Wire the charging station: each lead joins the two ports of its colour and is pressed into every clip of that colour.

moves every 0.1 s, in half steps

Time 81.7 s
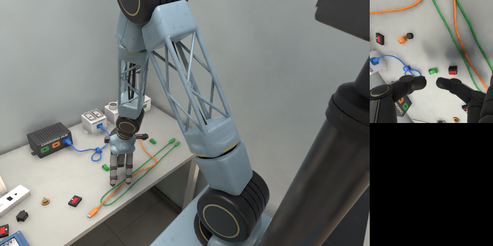C536 R448696450473592528534537413018t500478658i530625657m500520660r470625657e485525392

R488510415498464486500
R488512415495464485500
R488516417493464485500
R488522419493466483500
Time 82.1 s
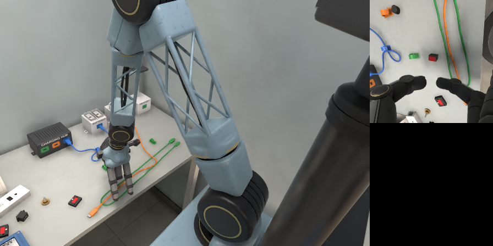C536 R446699432477595519559529425018t500478658i530625657m500520660r470625657e483524388

R489526423491468481500
R487530423491468481500
R490532427489468482500
R488534429487468480500
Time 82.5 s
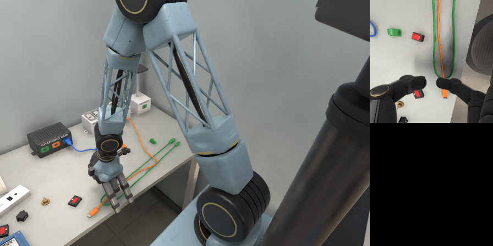C536 R444706416487599509578516439018t500478658i530625657m500520660r470625657e484526394

R489532437487472480500e515538589
R491526447487476482500e504538570
R493518459489484486500e500532551
R494510477492490491500e502522536
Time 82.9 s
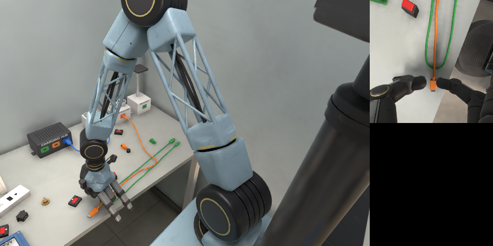C536 R442710406499600501587502451018t500478658i530625657m500520660r470625657e485533408

R498506490e501512520
R499502496
R500500500500500500500
hold
R500502500
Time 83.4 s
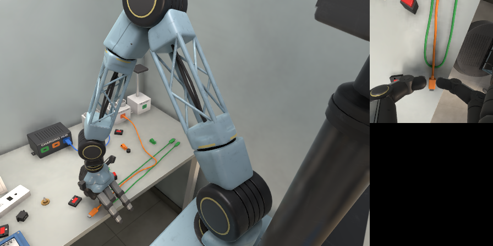C536 R442711405500600500588500452018t500478658i530625657m500520660r470625657e485534410

R501510496500502500500
R503520495
R503528495500502500500
R503530495
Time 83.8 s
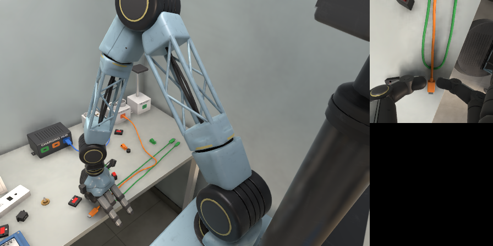C536 R442715404500600500587500451018t500478658i530625657m500520660r470625657e482536410

R502526498
R502518500
R500512500
R500508500
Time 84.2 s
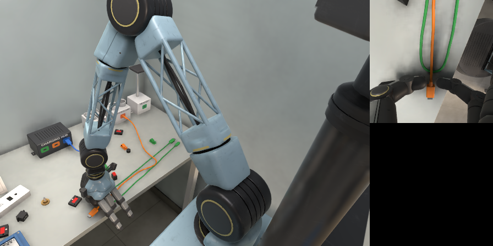C536 R443719404500600500587500451018t500478658i530625657m500520660r470625657e477539409

hold
hold
Rt500501500m500499500
Rt500505500m500496500
Rm500495500
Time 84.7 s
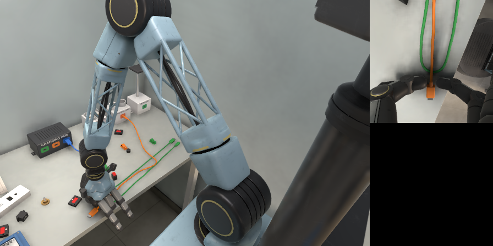C536 R442719404500600500587500451016t500479658i530625657m500519660r470625657e476540408

Rt500505500m500495500
Rt500504500m500495500
Rt500503500m500495500
Rt500504500m500495500
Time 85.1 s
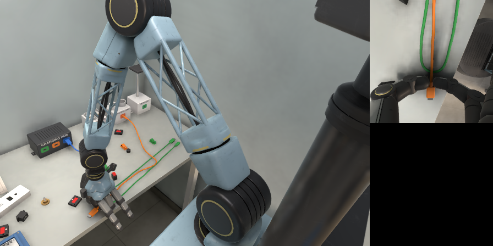C536 R442719404500600500587500451005t500484658i530625657m500512660r470625657e476539408

Rt500504500m500495500
Rt500504500m500496500
R500498500t500501499m500498499
R500494500t500503497i500498502m500494496r500497503
